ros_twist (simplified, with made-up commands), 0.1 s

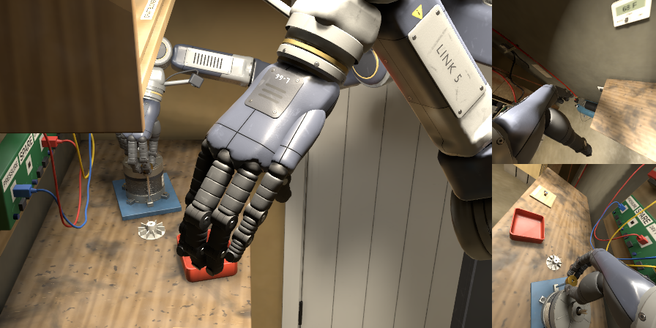R 450 -502 977, -1 0 -100, 73 68 -1, 16, tips 17 30 124, 24 60 125, 6 62 125, -10 40 58, -21 40 53. L 626 279 1352, 4 -9 -100, -93 -36 -1, 96, tips 15 12 123, 21 -106 124, 4 -106 125, -13 -107 122, -28 -104 102. Base. Camera 850 722 1678, -40 -78 -48, -89 46 0

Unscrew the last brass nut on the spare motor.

right_twist: {linear: {x: 0.000, y: 0.000, z: 0.000}, angular: {x: -0.02, y: -0.02, z: -0.25}}
right_gripper: {position: 0.017}
right_thumb: {thumb_x: -0.001, thumb_y: -0.023, thumb_z: 0.001}
right_index: {index_x: 0.001, index_y: 0.020, index_z: 0.000}
right_middle: {middle_x: 0.000, middle_y: 0.021, middle_z: 0.000}
right_ring: {ring_x: 0.000, ring_y: 0.000, ring_z: 0.000}
right_little: {little_x: 0.000, little_y: 0.000, little_z: 0.000}
left_twist: {linear: {x: 0.000, y: 0.000, z: 0.000}, angular: {x: 0.00, y: 0.00, z: 0.00}}
left_gripper: {position: 0.096}
left_thumb: {thumb_x: 0.000, thumb_y: 0.000, thumb_z: 0.000}
left_index: {index_x: 0.000, index_y: 0.000, index_z: 0.000}
left_middle: {middle_x: 0.000, middle_y: 0.000, middle_z: 0.000}
left_ring: {ring_x: 0.000, ring_y: 0.000, ring_z: 0.000}
left_little: {little_x: 0.000, little_y: 0.000, little_z: 0.000}
cmd_vel: {linear: {x: 0.000, y: 0.000}, angular: {z: 0.00}}
